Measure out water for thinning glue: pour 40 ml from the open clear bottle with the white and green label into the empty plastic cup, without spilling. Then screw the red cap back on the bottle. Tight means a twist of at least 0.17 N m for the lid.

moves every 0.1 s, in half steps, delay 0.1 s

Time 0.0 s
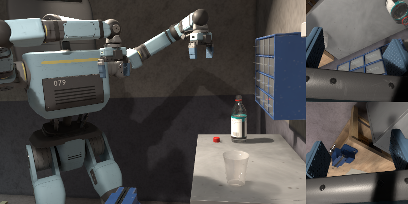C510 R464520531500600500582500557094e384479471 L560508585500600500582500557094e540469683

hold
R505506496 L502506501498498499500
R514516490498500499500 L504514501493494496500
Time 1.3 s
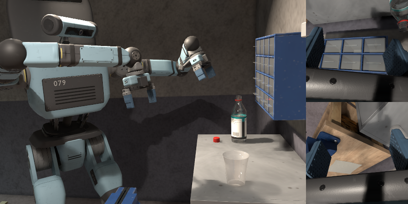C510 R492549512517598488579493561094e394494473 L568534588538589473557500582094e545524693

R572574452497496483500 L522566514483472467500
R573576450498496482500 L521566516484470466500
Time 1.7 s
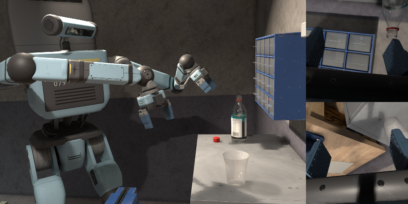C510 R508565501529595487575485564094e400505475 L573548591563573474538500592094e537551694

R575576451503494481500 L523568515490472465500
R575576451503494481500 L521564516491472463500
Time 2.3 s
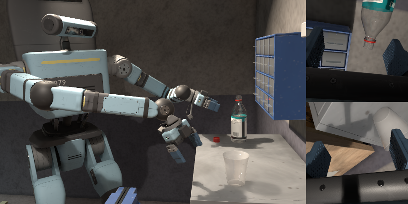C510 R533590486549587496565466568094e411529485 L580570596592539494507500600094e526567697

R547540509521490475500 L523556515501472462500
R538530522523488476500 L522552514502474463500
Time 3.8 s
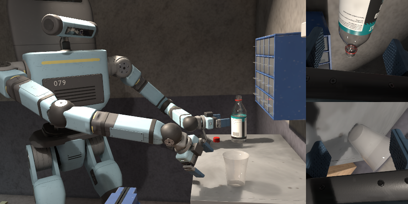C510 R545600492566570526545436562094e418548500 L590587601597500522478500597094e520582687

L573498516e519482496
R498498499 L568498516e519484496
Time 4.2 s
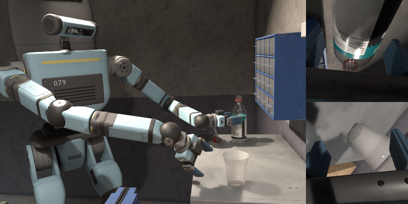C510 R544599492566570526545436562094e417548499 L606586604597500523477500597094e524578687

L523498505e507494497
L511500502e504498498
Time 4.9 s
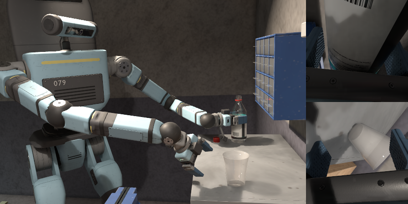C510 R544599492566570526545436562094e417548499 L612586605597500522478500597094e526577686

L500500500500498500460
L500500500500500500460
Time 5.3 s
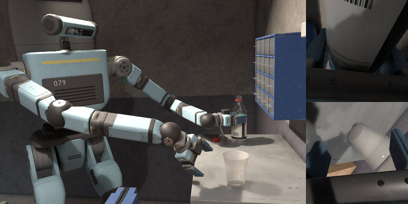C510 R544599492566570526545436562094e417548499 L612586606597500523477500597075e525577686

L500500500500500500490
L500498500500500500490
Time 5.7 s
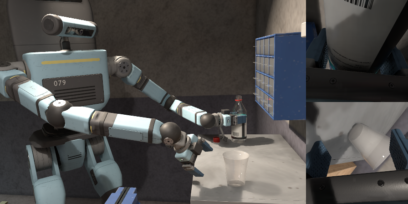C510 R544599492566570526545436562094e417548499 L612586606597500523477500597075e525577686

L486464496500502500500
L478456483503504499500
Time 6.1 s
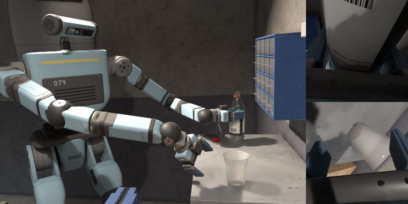C510 R544599492566570526545436562094e417548499 L608579603598500521479498598075e526576687

L471484412516520501500e516508460
L473494394516524501500e516518446
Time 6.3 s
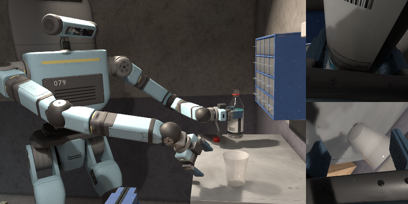C510 R544599492566570526545436562094e417548499 L605577595599500515485493599075e528575684

L475498388517524499500e515520440
L474500390519524500500e512518438
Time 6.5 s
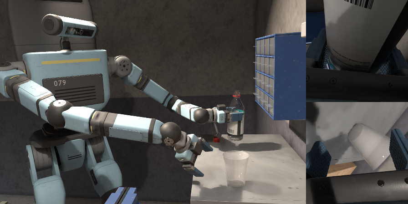C510 R545599492566570526545436562094e417548499 L603577586600500508492489599075e530577678

L472500389519526500500e510516437
L472500389520526499500e511514436
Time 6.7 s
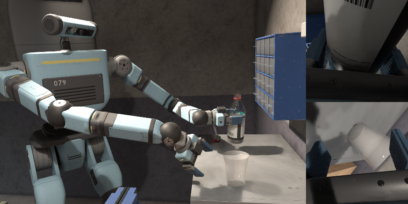C510 R545599492566570526545436562094e417548499 L599577570600500497503480598075e531580671

L473500387519526496500e509514434
L472498386519526496500e507512431
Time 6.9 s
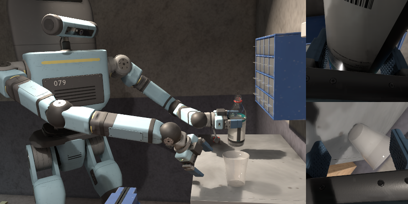C510 R544599492566570526545436562094e417548499 L597577558599500487512473595075e532581664

L471500388519526496500e507508431
L471500390519524496500e506504432
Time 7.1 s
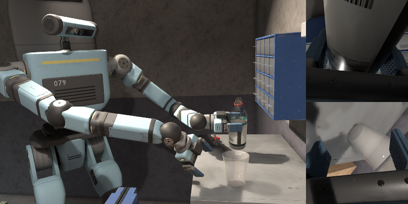C510 R545599492566570526545436562094e417548499 L595577549598500480518467593075e533583656

L474502397520522494500e505502434
L478504409524520492500e505498441
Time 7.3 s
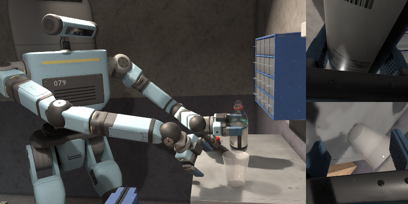C510 R544599492566570526545436562094e417548499 L591578534595500470528459587075e534584649

L482510429528514490500e506494454
L487516451532510487500
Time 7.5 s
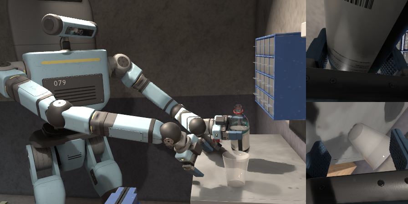C510 R544599492566570526545436562094e417548499 L589579524593500463532450581075e534584642

L493522467536504485500
L496524476540502483500
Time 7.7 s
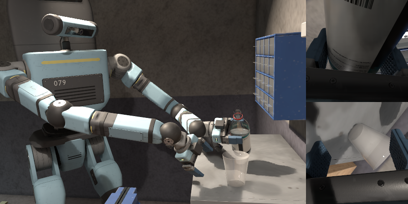C510 R544599492566570526545436562094e417548499 L588581520592500461531439573075e535583638

L497524479540500483500
L498522482537500484500
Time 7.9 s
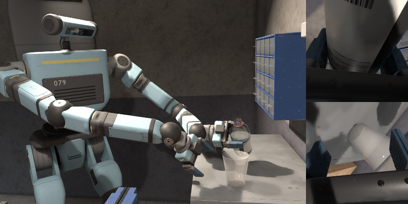C510 R544599492566570526545436562094e417548499 L588584517592500461527426562075e535582635

L498520484534500484500
L498514489533500486500
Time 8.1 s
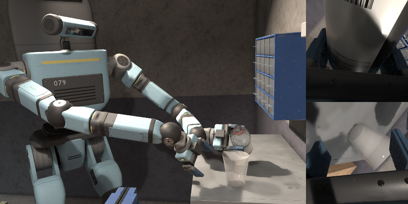C510 R544599492566570526545436562094e417548499 L588587515592500461522417552075e536582633

L499508494530500486500
L499502497527500489500
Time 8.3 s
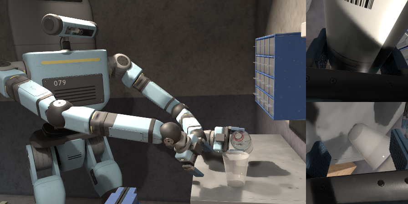C510 R545599492566570526545436562094e417548499 L587588514592500461518411541075e536581632

L500500500521500490500
L499500502517500492500e511488502
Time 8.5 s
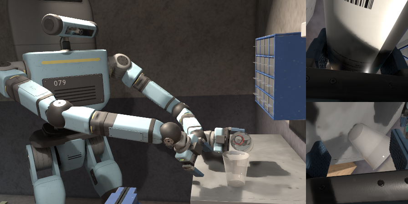C510 R544599492566570526545436562094e417548499 L588589514592500461514407533075e537580631

L499498502513500494500
hold
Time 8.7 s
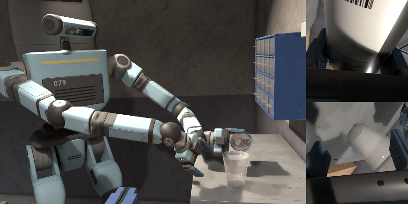C510 R544599492566570526545436562094e417548499 L587589514592500461512405528075e538579631

L500496500504500498500
hold
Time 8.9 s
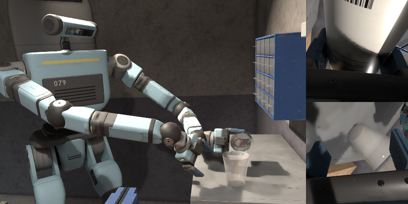C510 R544599492566570526545436562094e417548499 L587589514592500461511404526075e538578631

hold
hold
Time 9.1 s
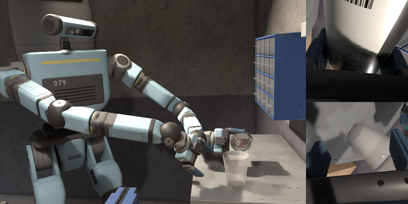C510 R544599492566570526545436562094e417548499 L588589514592500461511404526075e538578631

hold
hold
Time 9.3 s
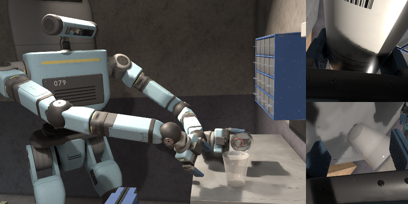C510 R544599492566570526545436562094e417548499 L588589514592500461511404526075e538578631

L497496501
hold
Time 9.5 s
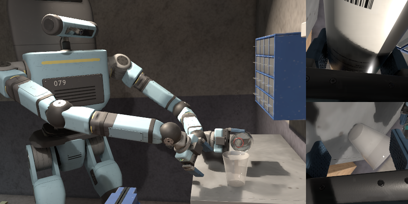C510 R544599492566570526545436562094e417548499 L588589514592500461511404526075e538578631

L499496502
hold
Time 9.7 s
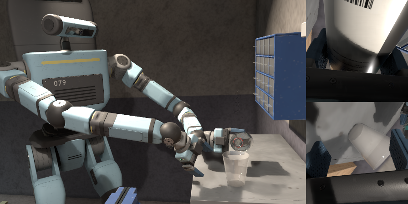C510 R544599492566570526545436562094e417548499 L587589514592500461511404526075e538578631

hold
L497494501504500498500
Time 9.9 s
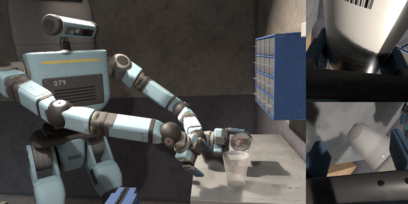C510 R544599492566570526545436562094e417548499 L587589514592500461511404526075e538578631

L496490502508500495500
L496488502510500495500
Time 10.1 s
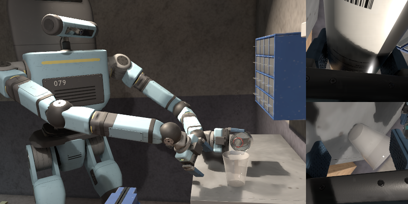C510 R545599492566570526545436562094e417548499 L587589514592500461510404524075e538578632

L499488502509500497500
L500488500508500495500
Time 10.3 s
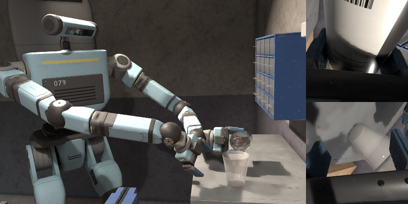C510 R544599492566570526545436562094e417548499 L587588514592500461509403521075e539578632

L500488500509500494500
L499488502510500495500
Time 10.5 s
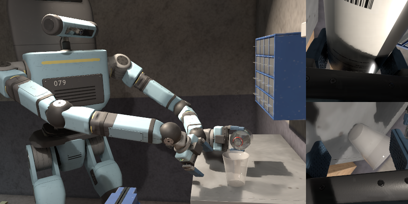C510 R544599492566570526545436562094e417548499 L587587514592500461508402518075e539577632

L499488502509500497500
L500490500507500497500
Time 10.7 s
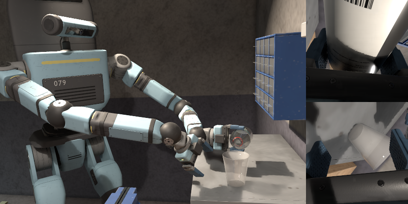C510 R544599492566570526545436562094e417548499 L587586514592500461506401515075e540576632

hold
hold
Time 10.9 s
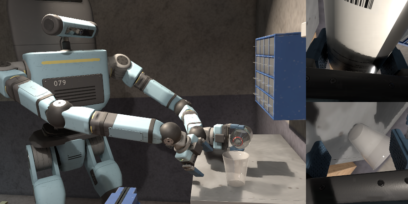C510 R544599492566570526545436562094e417548499 L587585514592500461506401513075e540576632

L499496502
hold
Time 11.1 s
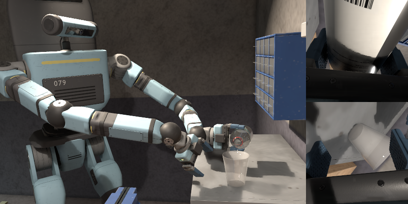C510 R544599492566570526545436562094e417548499 L587585514592500461506401513075e540576632

hold
hold
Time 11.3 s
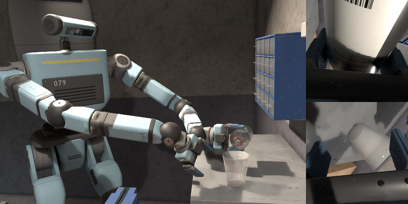C510 R544599492566570526545436562094e417548499 L587585514592500461506401513075e540576632

hold
hold
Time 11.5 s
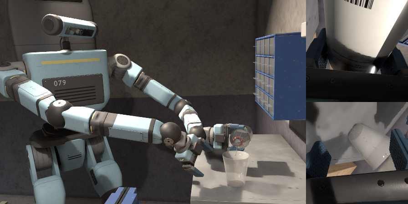C510 R544599492566570526545436562094e417548499 L587585514592500461506401513075e540576632

hold
hold
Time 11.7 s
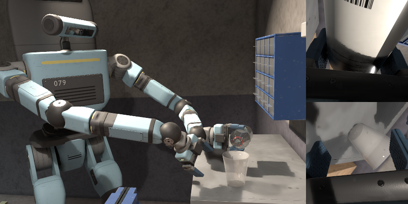C510 R544599492566570526545436562094e417548499 L587585514592500461506401513075e540576632

hold
L500496500502500497500
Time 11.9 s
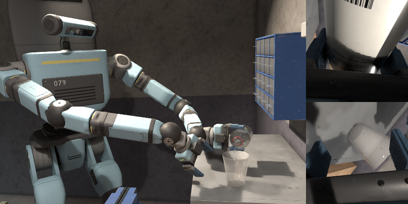C510 R544599492566570526545436562094e417548499 L587585514592500461506401513075e540576632

hold
hold
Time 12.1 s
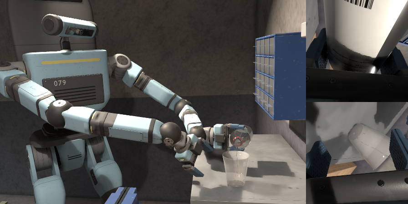C510 R544599492566570526545436562094e417548499 L587585514592500461505401513075e540576632

hold
hold
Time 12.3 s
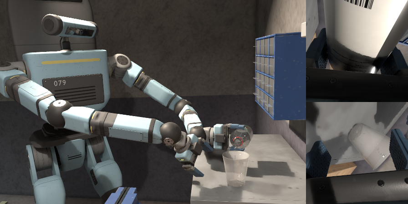C510 R544599492566570526545436562094e417548499 L587585514592500461505401513075e540576632

hold
L497496501503500499500
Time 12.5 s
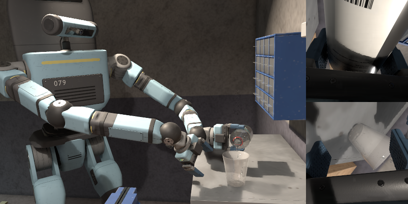C510 R544599492566570526545436562094e417548499 L587585514592500461505401513075e540576632

hold
L500496500
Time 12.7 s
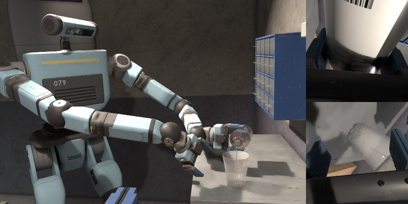C510 R544599492566570526545436562094e417548499 L587585514592500461505401512075e540576632

hold
hold
